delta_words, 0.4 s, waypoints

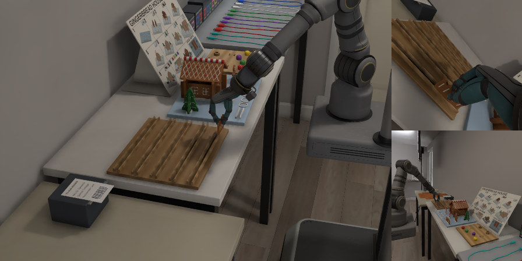R 59 817 1442, -1 100 -1, -97 0 25, 2, tips 13 33 105, 18 47 105, 3 47 105. Base. Camera 1734, -1 51 86, 100 2 0

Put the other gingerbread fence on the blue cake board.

R right 50 down 1 away 114 ccw 1 close 2t501509497i499496499m500498499
